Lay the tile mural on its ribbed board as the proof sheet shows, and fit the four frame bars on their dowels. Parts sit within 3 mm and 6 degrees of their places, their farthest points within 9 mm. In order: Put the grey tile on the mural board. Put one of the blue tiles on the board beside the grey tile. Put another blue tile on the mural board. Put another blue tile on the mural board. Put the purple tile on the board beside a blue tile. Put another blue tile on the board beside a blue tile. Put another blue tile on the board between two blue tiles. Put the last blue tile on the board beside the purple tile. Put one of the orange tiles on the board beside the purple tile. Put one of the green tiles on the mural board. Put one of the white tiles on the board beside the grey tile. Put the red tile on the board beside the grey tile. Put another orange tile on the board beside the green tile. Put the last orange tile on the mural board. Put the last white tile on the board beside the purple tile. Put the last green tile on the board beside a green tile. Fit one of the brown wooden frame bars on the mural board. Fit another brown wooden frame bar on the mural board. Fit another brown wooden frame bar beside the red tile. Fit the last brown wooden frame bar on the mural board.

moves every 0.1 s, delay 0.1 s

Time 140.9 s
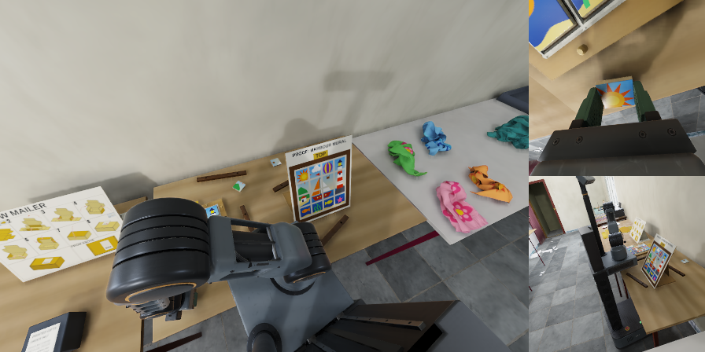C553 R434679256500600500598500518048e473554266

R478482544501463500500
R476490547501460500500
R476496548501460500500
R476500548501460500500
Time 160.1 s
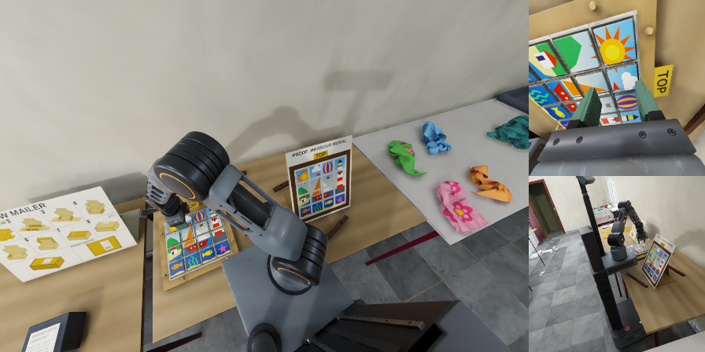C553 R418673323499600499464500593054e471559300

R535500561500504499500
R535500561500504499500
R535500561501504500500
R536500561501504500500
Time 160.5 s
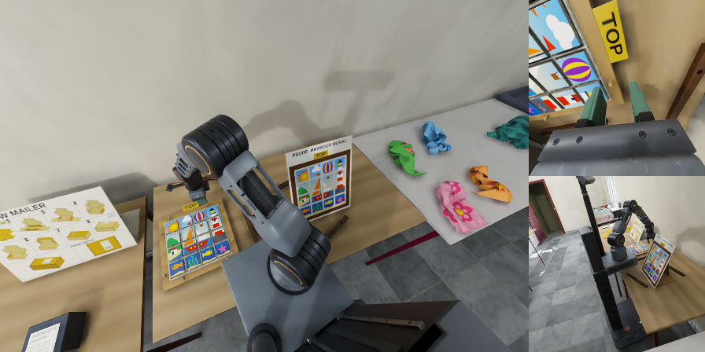C553 R433672349500600499470500595038e478560313

R535500561500504500500
R534500561500504499500
R532501557501504499500
R529501550501504500500
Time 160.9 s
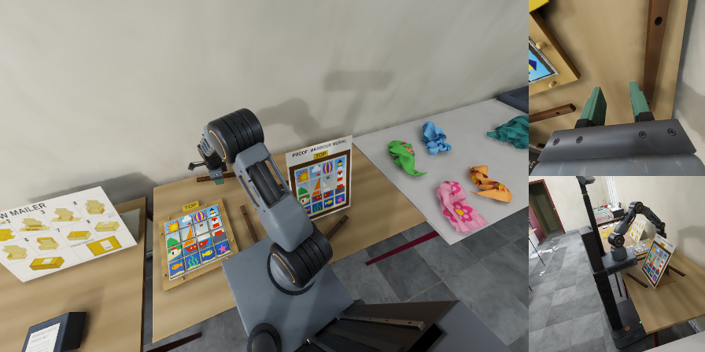C553 R447672375500600499475501597038e486564326

R520500534
R511500519
R503500507
hold
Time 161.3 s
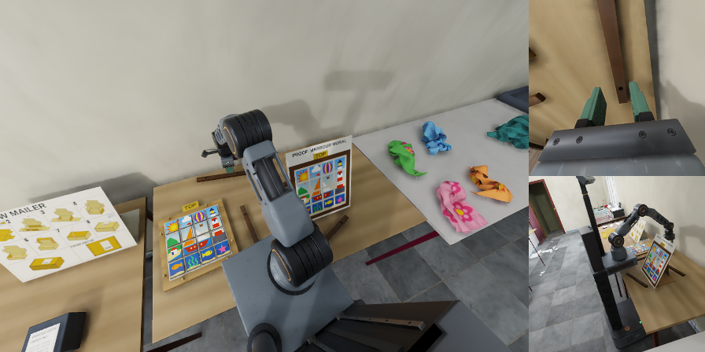C553 R456672390499600500478500598038e490569333

hold
R500500500
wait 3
R491504499500501500500
R481509497
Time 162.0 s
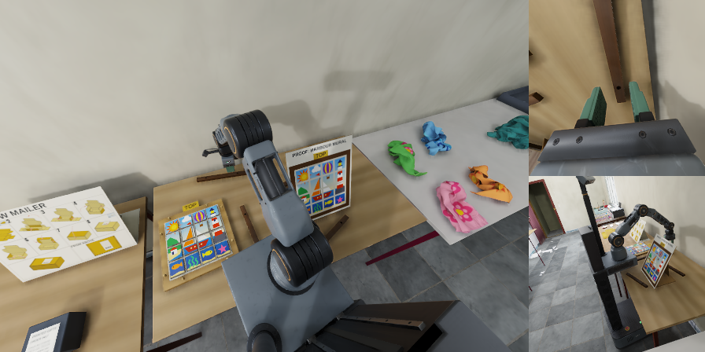C553 R456673391500600500479500598038e489570333

R471516495500501500500
R465521494500502500500
R469523494
R476521495
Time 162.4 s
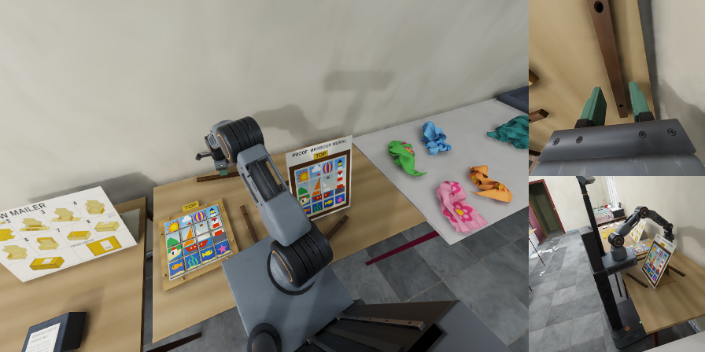C553 R445679389500600500481500598038e484576334

R487516497
R494512499500500500472
R498508500
R500504500
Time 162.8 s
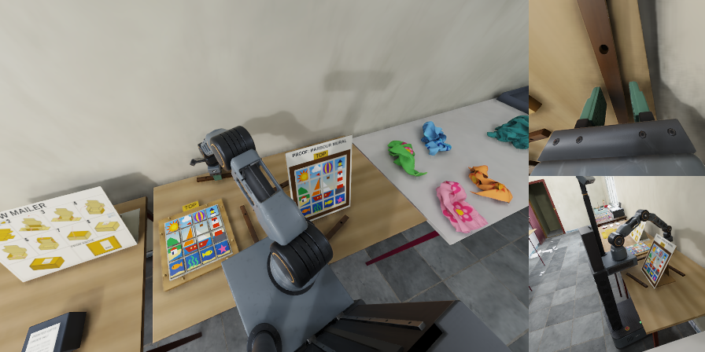C553 R438686387500600500481500598038e479583335

R500501501
hold
hold
hold
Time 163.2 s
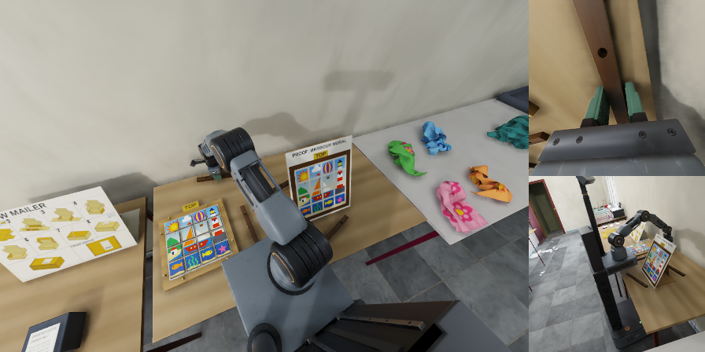C553 R438687388500600500481500598023e479584335

hold
hold
R500493498
R498486494
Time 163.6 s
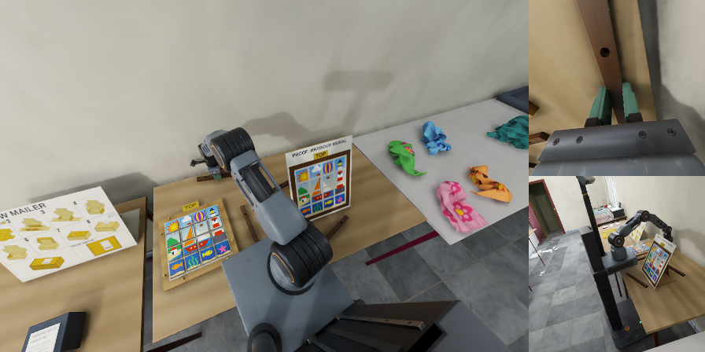C553 R438687388500600500481500598020e479584335

R491477483500498500500
R484474471500496500500
R477476458500495500500
R474482450500494500500
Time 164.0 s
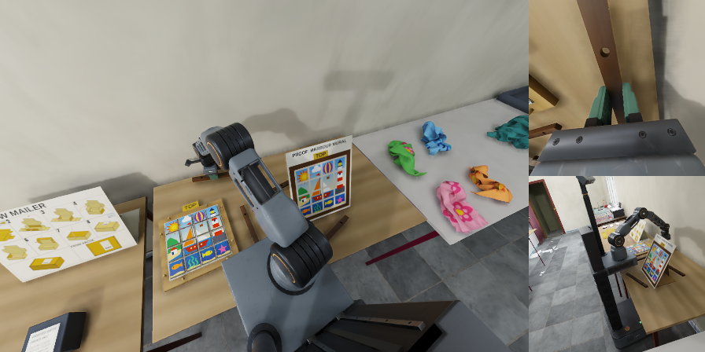C553 R434677379500600500478499597020e477573327

R471491447500493500500
R471497446499493500500
R471502446499493500500
R471503447500494500500
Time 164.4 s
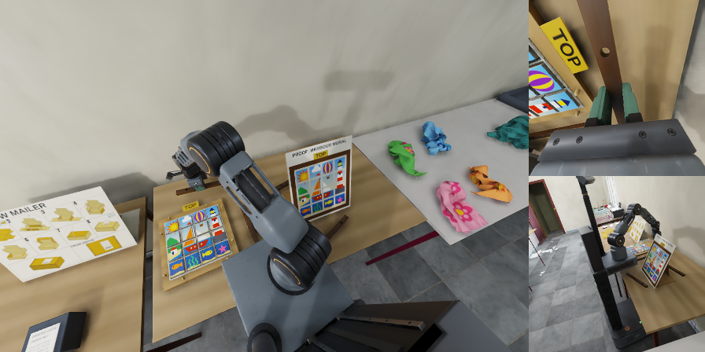C553 R423674359500600500469500595020e473568318

R473504450500494500500
R477505456500494500500
R484505470499496500500
R491504484
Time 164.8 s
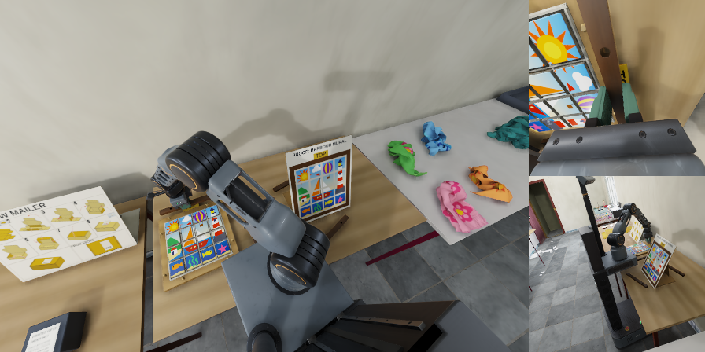C553 R413676337500600501461499592020e467567308

R497502494
hold
hold
hold
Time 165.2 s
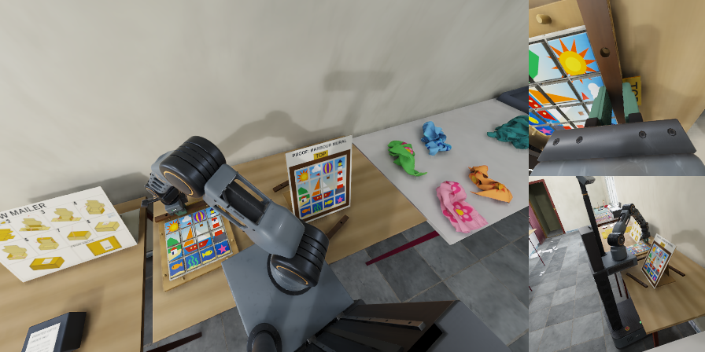C553 R410677333500600500460500591020e466568306

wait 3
R500501500
R500502500
R500503500
R500504500
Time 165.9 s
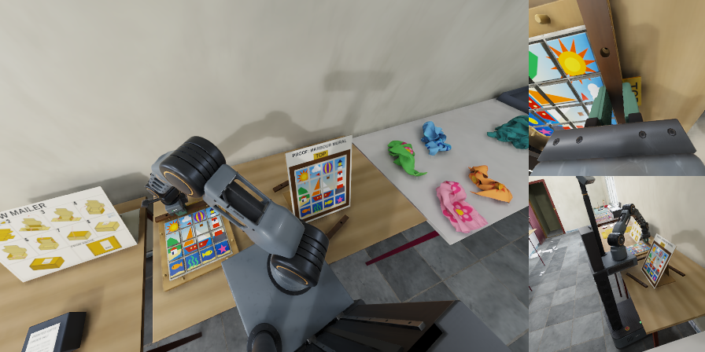C553 R410678333500600500460500591020e465568306

R500504500
R500504500
R500505500
R500506500
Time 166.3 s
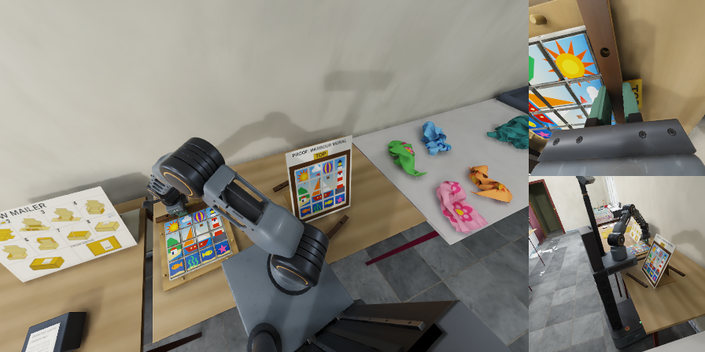C553 R410679333500600500460500592020e465569306

R500505500
hold
hold
hold
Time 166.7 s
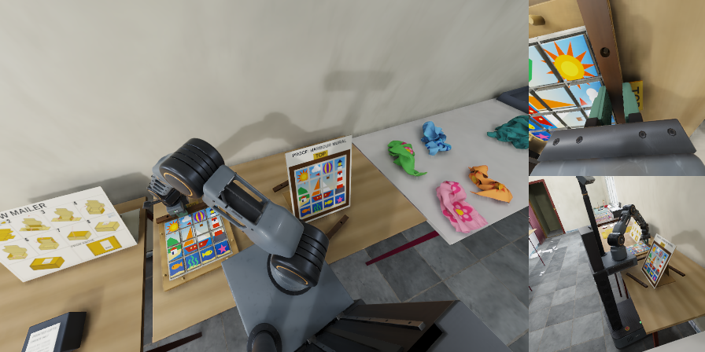C553 R410680333500600500460500592020e464570306

R500502500500500500510
R500502500500499500507
hold
hold
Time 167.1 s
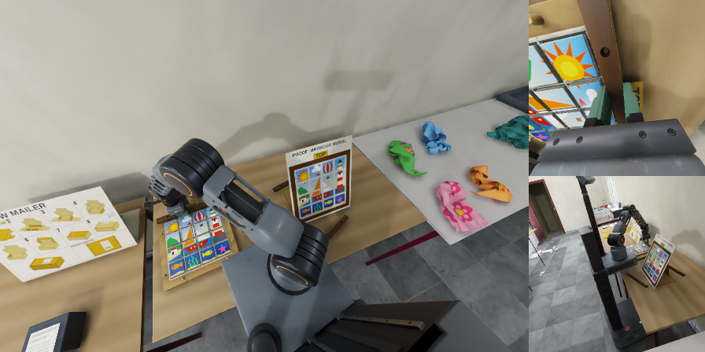C553 R410681333500600500459500591026e464570306

R501498501
R503492501
R506488502
R509491504
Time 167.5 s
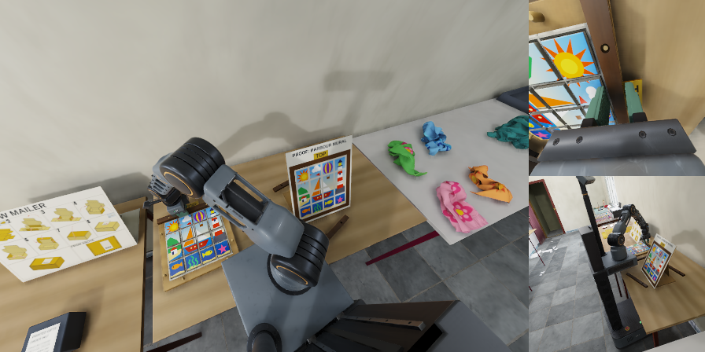C553 R411679333500600500459500591027e465569306

R511496505
R507500504
R503500501
hold
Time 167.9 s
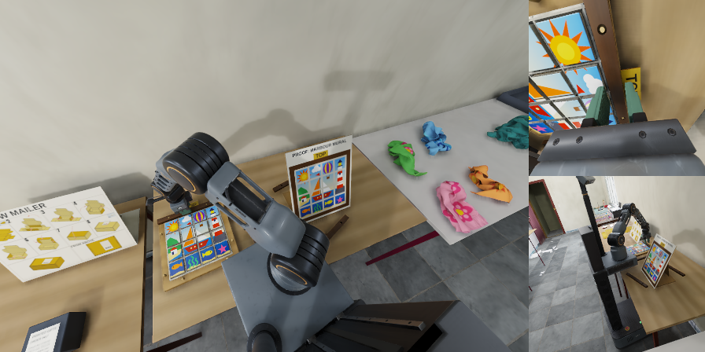C553 R415677335500600500459500591027e467567307

R500500500500500500485
hold
hold
hold
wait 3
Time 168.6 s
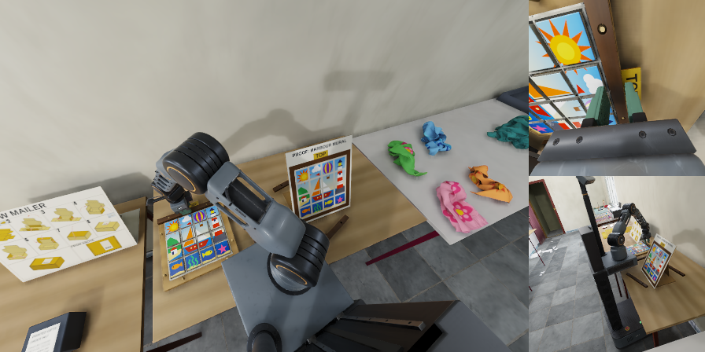C553 R414677335500600500459500591023e467567307

hold
hold
R500504500
R500509500
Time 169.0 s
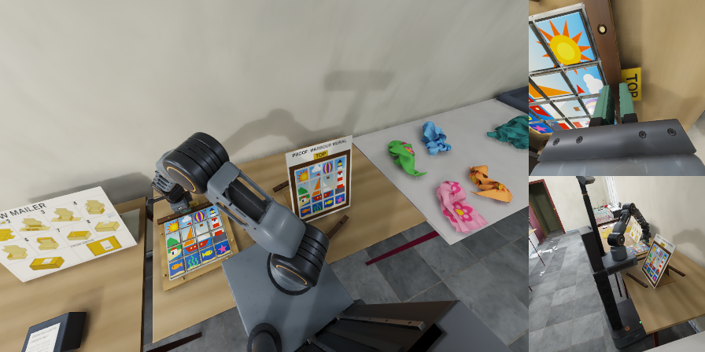C553 R414678335500600500459500591012e467567307

R500512500
R500511500
R500510500
R500513500
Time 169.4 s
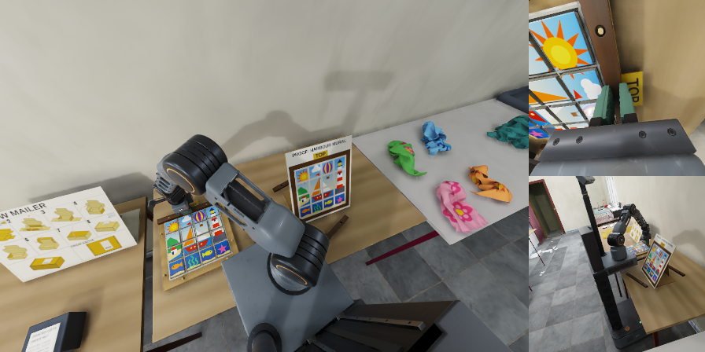C553 R414681335500600500459500591012e465569308

R500514500
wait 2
R500505500
R500497500
R500492500
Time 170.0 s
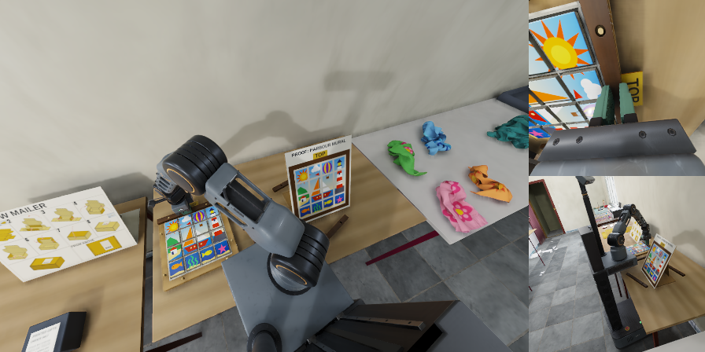C553 R414681335500600499459501591012e465569308

R501490500
R501490500
R500491500
R500493500
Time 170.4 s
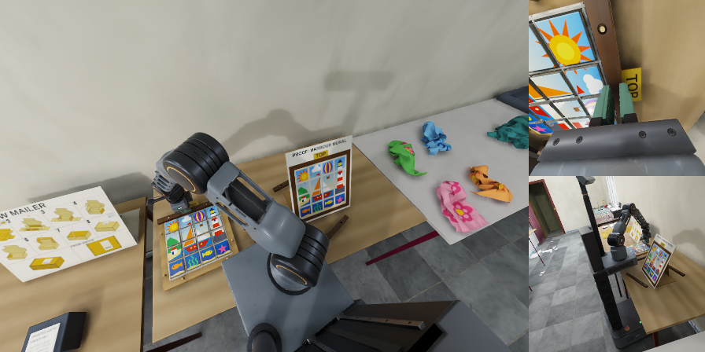C553 R415677335500600500459500591012e467566307

hold
hold
hold
B497500498
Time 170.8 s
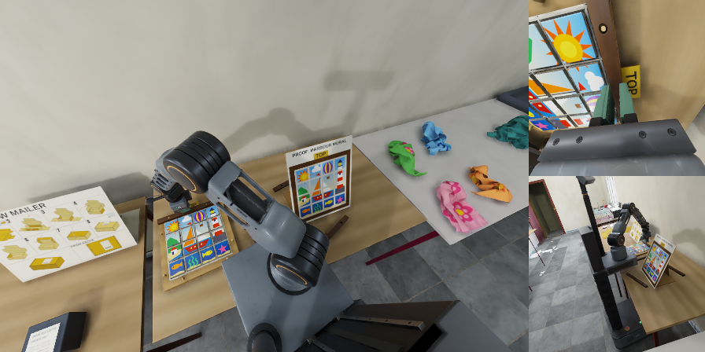C553 R415675335500600500459500591012e468565306

B487500492
B472500482
B458501473
B448502467
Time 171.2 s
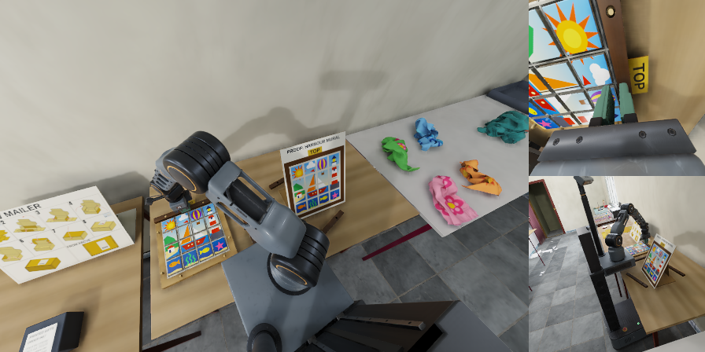C553 R415676335500600500459500591012e467565307

B442502463
B439502463
R501500500501501500500 B441502464
R500500501 B448502468
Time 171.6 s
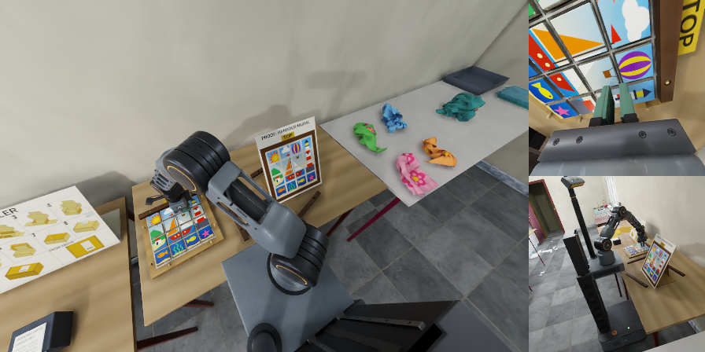C553 R414675335500600500459500591012e466565309

R499500501500500500500 B458501474
B471501483
B485500491
R499501501
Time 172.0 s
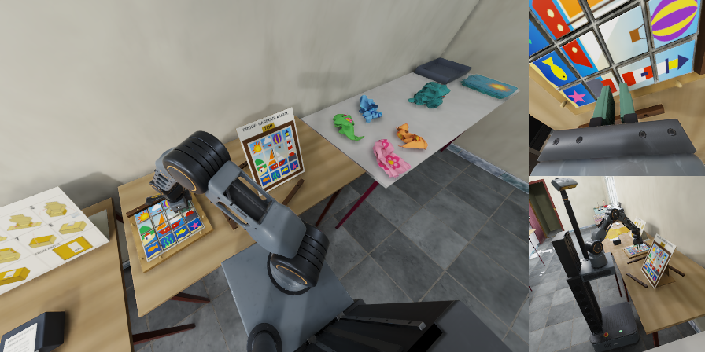C553 R414675335500600500460499591012e467565308

R499501501
hold
hold
hold
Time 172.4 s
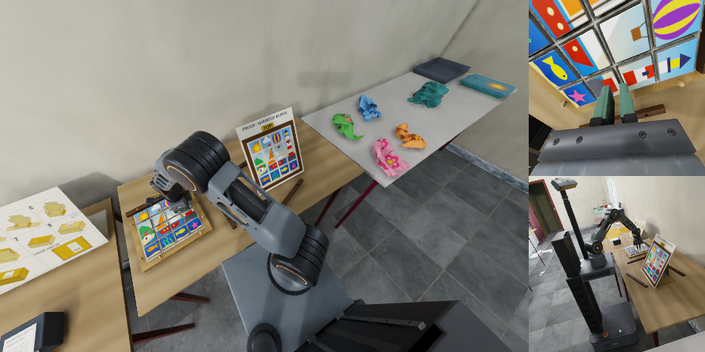C553 R414675335500600500460500591012e468565306

R502499500
R507497500500499500500
R522495501500497500500
R538495502500496500527
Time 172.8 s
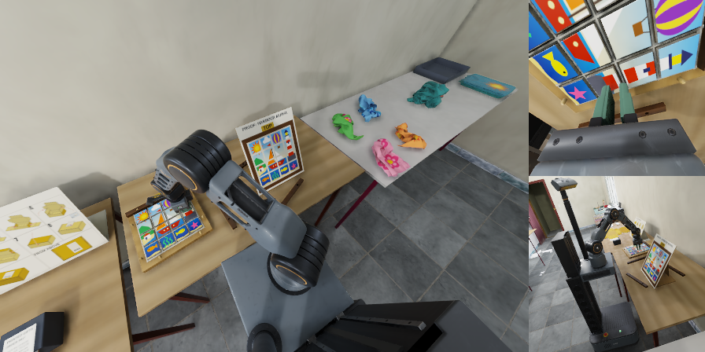C553 R417675335500600500458500591012e469564306

R554495503500494500500
R564496504500493500500
R569498507500492500500
R570500509500492499500
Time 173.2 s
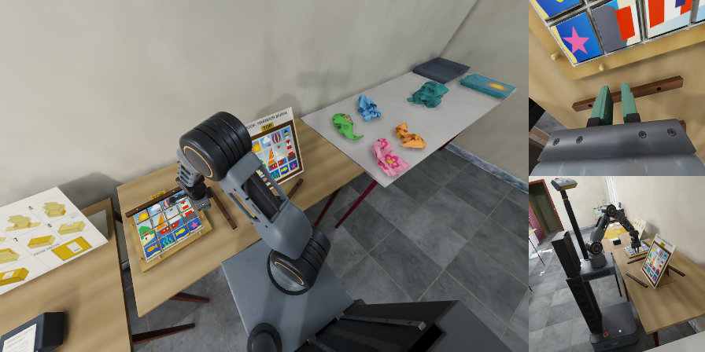C553 R440673337499600500451499587021e479555307

R570501510500492499500
R569501511500491499500
R569500514500491499500
R568500516500492499500
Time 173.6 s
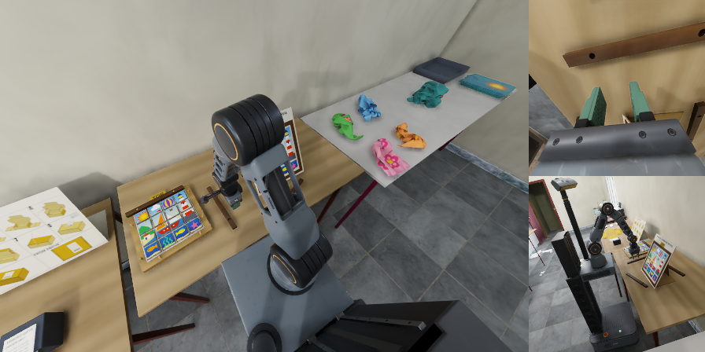C553 R473673343500600500439499579039e497547311

R568500518500492500500
R568500520500492499500
R568500523500492499500
R567500524500492499500
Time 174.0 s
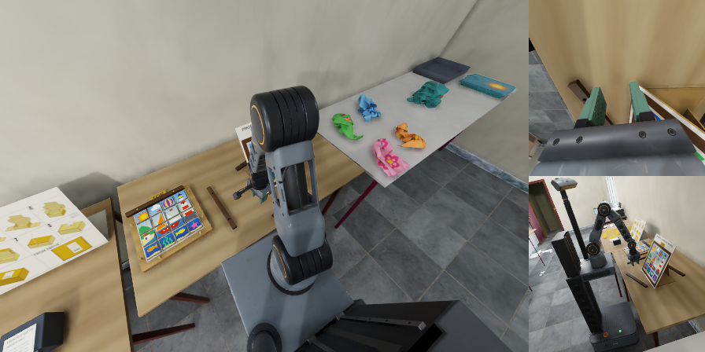C553 R498673350499600500431499572039e508546314

R567500526500492499500
R565500527500492499500
R561500527500493499500
R553500525500494499500
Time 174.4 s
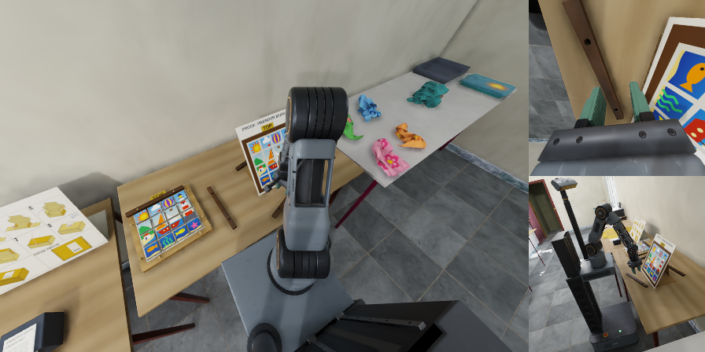C553 R525673361499600500423499564039e523547319

R537500518500495499500
R520500511
R508500506
hold
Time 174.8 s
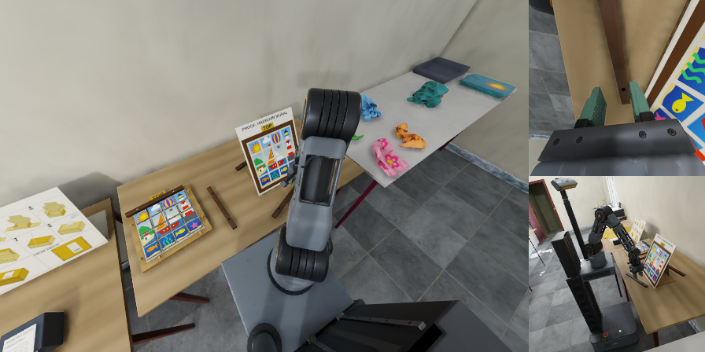C553 R538673367500600500420500559039e531550323

hold
hold
R500500500
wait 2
R494504494
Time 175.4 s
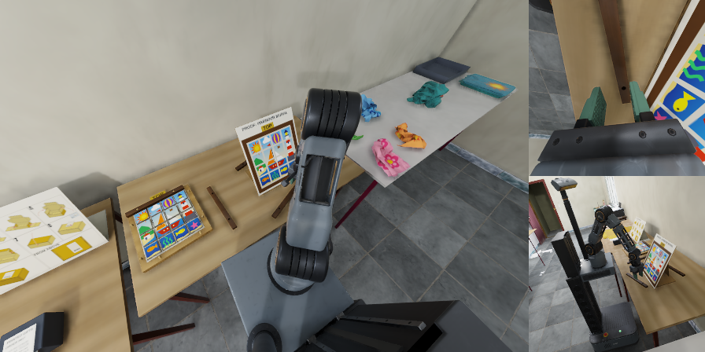C553 R538673367500600500420500560039e531550323

R486509487
R479516480500499500500
R475521476
R477522478
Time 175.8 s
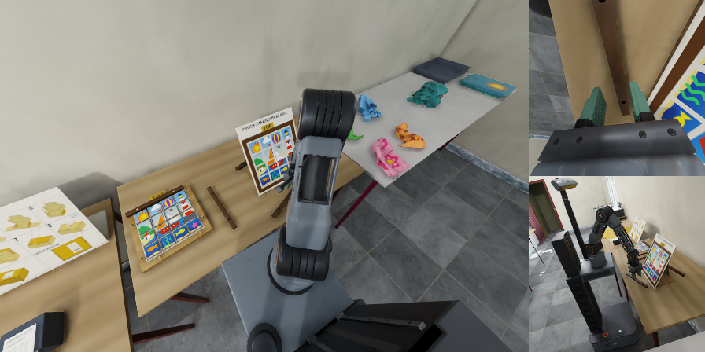C553 R532678361500600500419500559039e529551324

R483520483
R490516490
R495512496500500500472
R498508499
